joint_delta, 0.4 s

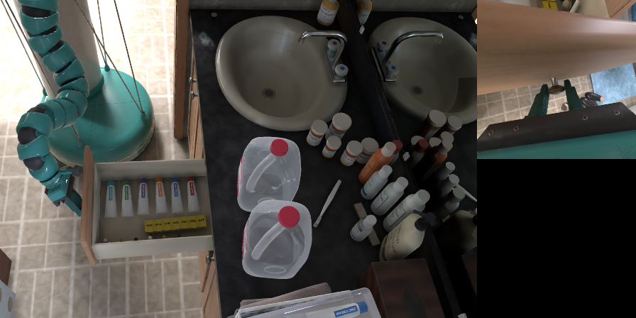R joints 61 6 -20 29 -8 -39 -111, 562 -504 81, 59 6 -80, 64 -64 43, 30. Torso joints 516. Camera 1177 -782 1444, -22 47 -85, 78 61 13

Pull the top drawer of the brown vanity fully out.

R508501501500505498497470
